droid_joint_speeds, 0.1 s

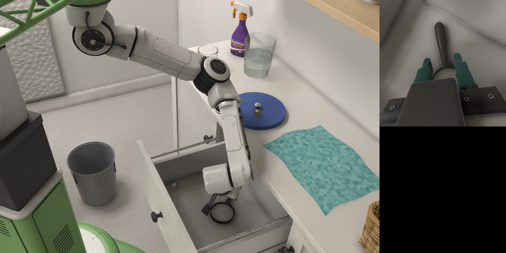R joints 61 67 110 83 -51 -97 -149, 315 -438 63, 55 -4 -84, -8 -100 0, 42. Torso joints 331. Camera -497 -618 1038, 71 28 -64, 37 -93 0

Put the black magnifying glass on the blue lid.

[-0.07, -0.15, 0.04, -0.14, 0.20, 0.18, -0.04, 0.55, 0.001]
